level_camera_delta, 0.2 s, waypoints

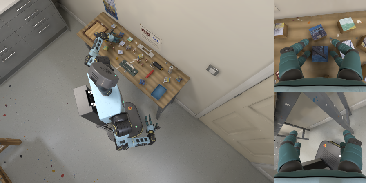R 53 1632 255, 6 54 84, 55 69 -48, 112, tips 19 -66 131, 19 66 131, -19 66 131, -19 -66 131. L -286 1464 1082, 54 71 45, 63 0 -77, 57, tips 19 36 131, 19 -37 131, -19 -36 132, -19 37 132. Base. Camera 2324, -5 95 32, 100 5 0

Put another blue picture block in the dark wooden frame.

R500500500t500500500i500500500m500500500r500500500 L500503500500500500501t500500500i500499500m500500500r500500500 B500500500
